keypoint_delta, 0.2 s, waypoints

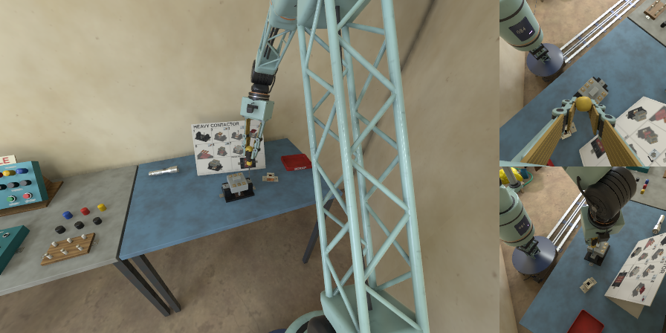R 3 482 731, -14 96 -23, -84 1 55, 32. Base. Head -20 38. Camera 725, 0 61 79, 100 0 0

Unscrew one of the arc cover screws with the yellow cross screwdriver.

R512499486447500531513500509 B500500500 E497500
